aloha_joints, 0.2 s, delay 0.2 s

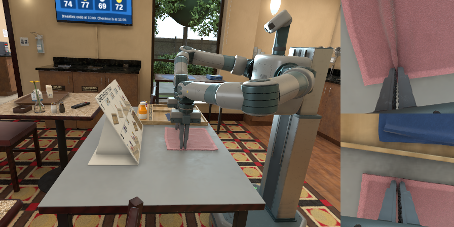R joints 100 13 -112 101 -84 69 -5, 556 4 15, 0 0 -100, -100 1 0, 5. L joints 88 47 -96 112 86 -83 -25, 558 237 15, 0 0 -100, -100 1 0, 5. Torso joints 616. Base. Camera 705 1131 448, -9 -95 -30, -100 8 5
[1.540, 0.813, -1.684, 1.957, 1.494, -1.447, -0.432, 0.04, 1.750, 0.230, -1.962, 1.760, -1.463, 1.196, -0.089, 0.04, 0.616, 0.000, 0.000, 0.000]

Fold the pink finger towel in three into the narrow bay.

[1.553, 0.816, -1.676, 1.959, 1.510, -1.461, -0.434, 0.00, 1.763, 0.233, -1.953, 1.764, -1.449, 1.208, -0.093, 0.00, 0.616, 0.000, 0.000, 0.000]
